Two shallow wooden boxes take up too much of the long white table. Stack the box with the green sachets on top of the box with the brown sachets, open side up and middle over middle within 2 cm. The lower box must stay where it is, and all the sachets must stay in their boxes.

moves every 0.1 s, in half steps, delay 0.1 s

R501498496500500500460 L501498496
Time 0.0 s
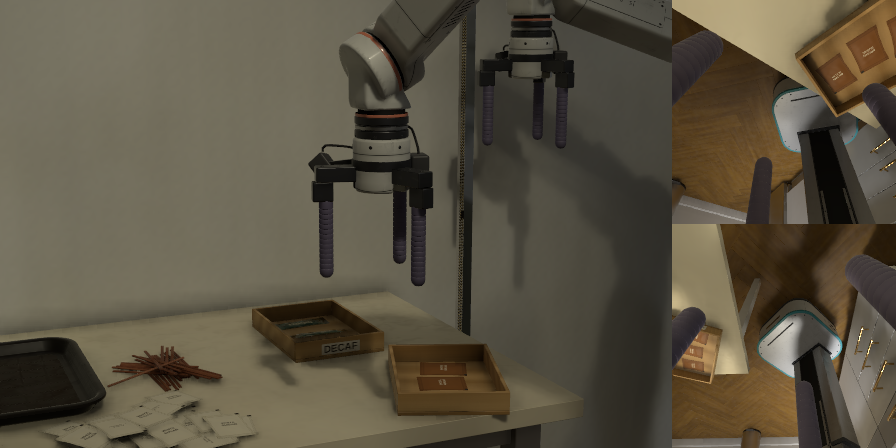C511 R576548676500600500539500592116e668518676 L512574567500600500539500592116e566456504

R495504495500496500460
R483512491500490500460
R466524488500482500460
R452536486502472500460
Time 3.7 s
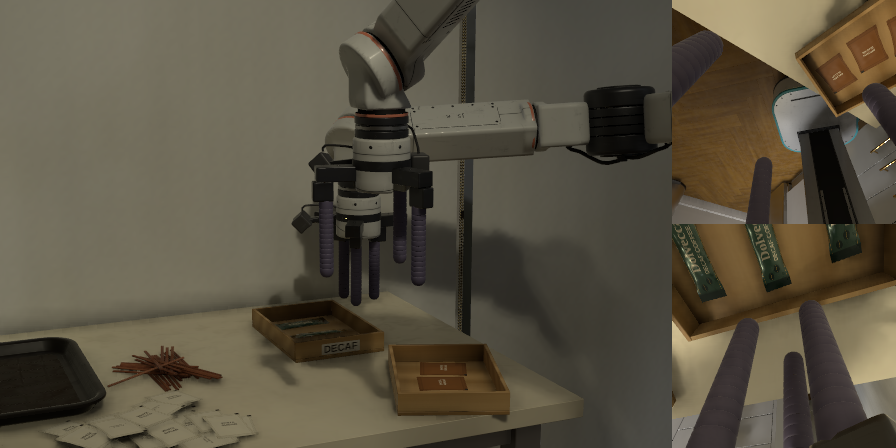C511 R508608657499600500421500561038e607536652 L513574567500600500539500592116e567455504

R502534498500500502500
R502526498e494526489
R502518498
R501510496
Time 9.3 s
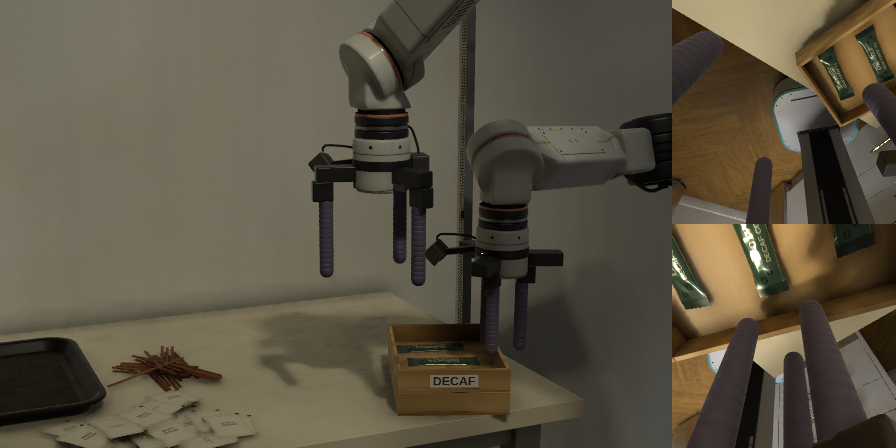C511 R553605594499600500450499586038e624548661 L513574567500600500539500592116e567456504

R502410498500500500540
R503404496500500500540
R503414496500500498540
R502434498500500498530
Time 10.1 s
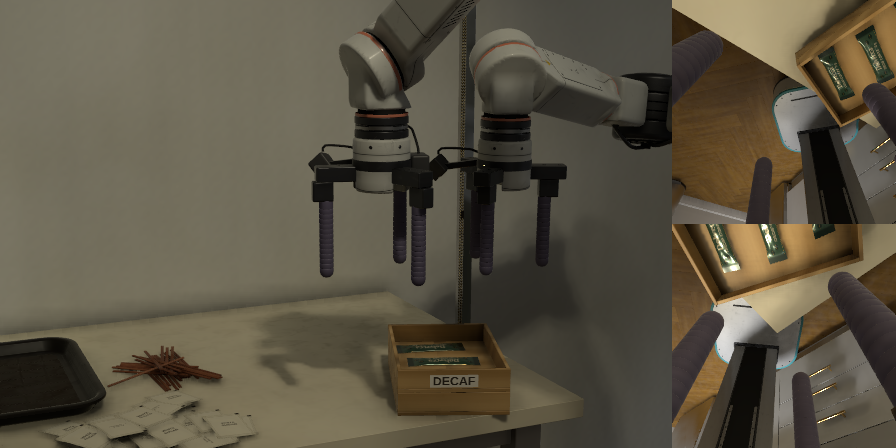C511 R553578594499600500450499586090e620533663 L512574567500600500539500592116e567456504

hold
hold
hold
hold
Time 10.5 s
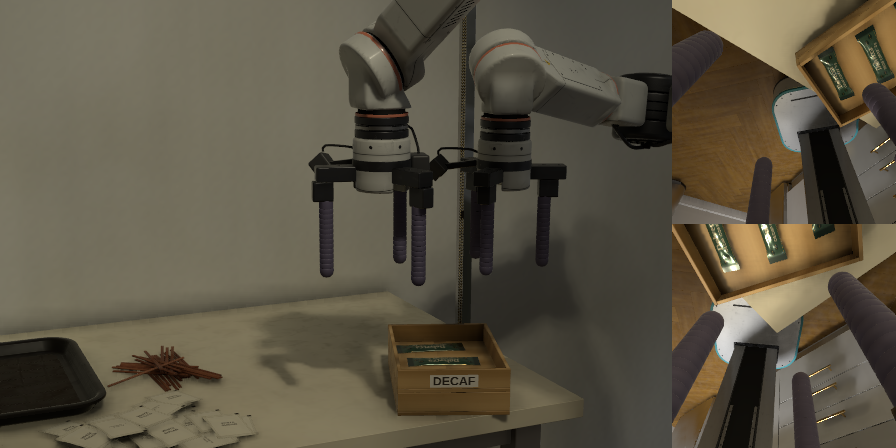C511 R553578594499600500450499586090e620533663 L513574567500600500539500592116e567456504

hold
hold
hold
hold
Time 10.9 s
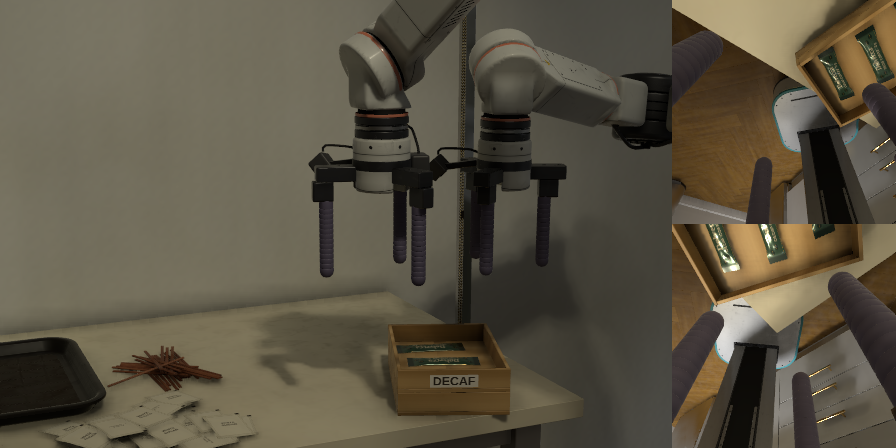C511 R553578594499600500450499586090e620533663 L513574567500600500539500592116e567456504

done
